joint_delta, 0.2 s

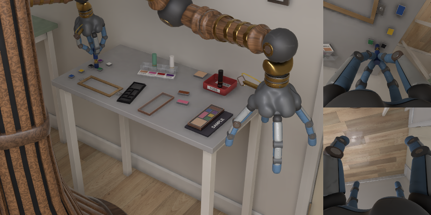R joints -20 45 94 107 -43 -98 -56, 495 -578 237, 3 0 -100, 88 -48 3, 195, tips 0 -110 179, 109 0 179, 0 109 179, -109 0 179. L joints -31 -38 40 117 17 -75 -3, 351 476 89, 15 12 -98, -99 1 -15, 13, tips 0 16 178, 17 0 179, 1 -17 178, -16 0 177. Torso joints 610. Camera -214 -1402 1017, 36 76 -54, 90 -44 -2

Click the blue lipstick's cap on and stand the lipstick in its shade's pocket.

R500500500500500500500500r500500500 L499504498482499513495487t502471479i457501465m499539470r538500470
